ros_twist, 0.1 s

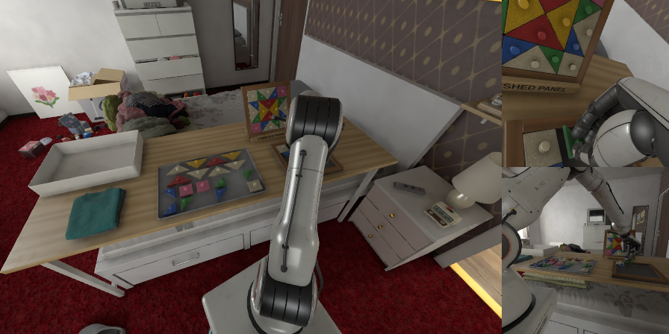R 611 -507 70, 3 -2 -100, 61 -79 3, 4, tips 22 54 177, 34 78 178, 9 80 178, -14 59 85, -30 57 77. Base. Camera 11 114 728, 60 -35 -72, -50 -86 0

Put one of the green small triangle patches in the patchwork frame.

twist: {linear: {x: -0.005, y: -0.004, z: -0.035}, angular: {x: 0.02, y: -0.03, z: 0.17}}
gripper: {position: 0.000}
thumb: {thumb_x: 0.000, thumb_y: 0.000, thumb_z: 0.000}
index: {index_x: 0.000, index_y: 0.000, index_z: 0.000}
middle: {middle_x: 0.000, middle_y: 0.000, middle_z: 0.000}
ring: {ring_x: 0.000, ring_y: 0.000, ring_z: 0.000}
little: {little_x: 0.000, little_y: 0.000, little_z: 0.000}
cmd_vel: {linear: {x: 0.000, y: 0.000}, angular: {z: 0.00}}
